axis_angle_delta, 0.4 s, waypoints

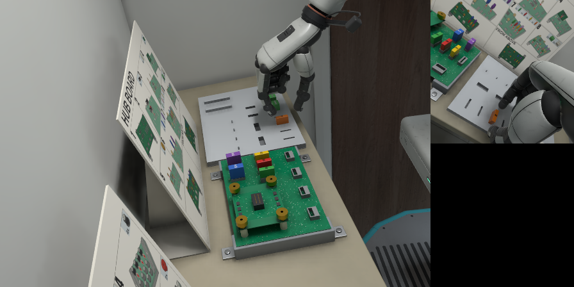R 469 -48 46, 2 1 -100, 99 12 3, 21, tips 21 37 176, 22 97 178, 9 61 105, -14 57 93, -30 55 84. Camera 528 809 561, 11 -82 -57, -99 -2 -17

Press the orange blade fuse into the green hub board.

position: 0.4 0.0 -0.6; rotation: -1.00 -0.03 0.01 0.3; gripper: 2.1; thumb: 0.0 0.0 0.0; index: 0.0 -0.1 0.0; middle: 0.0 0.1 0.0; ring: 0.0 0.1 -0.1; little: 0.0 0.0 0.0
